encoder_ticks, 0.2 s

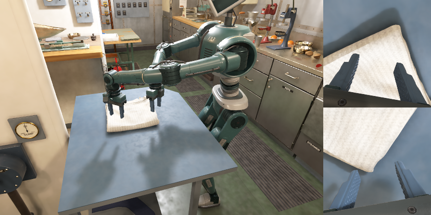R joints 76 -8 -91 74 -103 87 -64, 405 126 918, -1 0 -100, -56 -83 0, 56. L joints 85 20 -101 50 -86 77 -88, 612 190 918, 1 -1 -100, 89 -46 1, 56. Torso joints 446. Base. Camera 411 1066 1490, -3 -85 -52, -100 4 0
2911,1961,1014,2888,873,3039,1317,56,3013,2281,903,2618,1074,2922,1045,56,446,0,0,2048

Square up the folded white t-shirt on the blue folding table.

2907,1958,1019,2886,867,3042,1409,56,3013,2281,904,2609,1078,2929,1127,56,446,0,0,2048
